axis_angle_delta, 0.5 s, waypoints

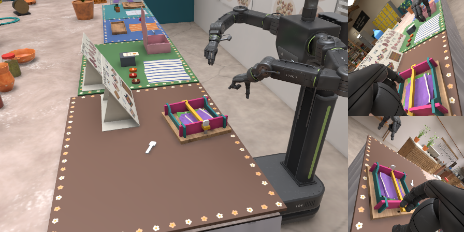R 468 -189 231, 10 14 -99, 56 81 17, 30, tips 12 18 105, 20 61 106, 6 61 106, -8 34 56, -17 33 50. L 469 189 232, 10 -14 -99, -57 81 -17, 59, tips 13 10 103, 13 -87 105, 5 -36 63, -9 -34 55, -18 -33 50. Base. Camera 996 1319 851, -17 -84 -52, -98 21 -2

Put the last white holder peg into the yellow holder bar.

right position: -0.1 0.0 0.1; rotation: 0.05 -1.00 -0.02 0.1; gripper: 3.0; thumb: 0.0 0.0 0.0; index: 0.0 0.0 0.0; middle: 0.0 0.0 0.0; ring: 0.0 0.0 0.0; little: 0.0 0.0 0.0
left position: -0.1 0.0 0.1; rotation: 0.00 -1.00 0.02 0.2; gripper: 5.9; thumb: 0.0 0.0 0.0; index: 0.0 -0.3 -0.1; middle: 0.0 0.0 -0.1; little: 0.0 0.0 0.0
base: 4.9 0.0 0.1
